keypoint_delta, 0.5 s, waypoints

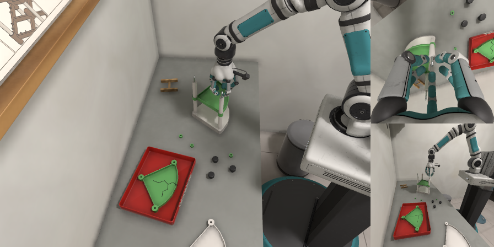R 116 822 868, 0 100 0, -100 0 -1, 32, tips 0 -24 146, 23 -8 146, 14 19 146, -14 19 146, -23 -8 146. Base. Camera 1110, -4 77 64, 100 5 0

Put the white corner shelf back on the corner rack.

R487475419506500500497500500t500500500i500500500m500500501r499500500l500500500 B500500500
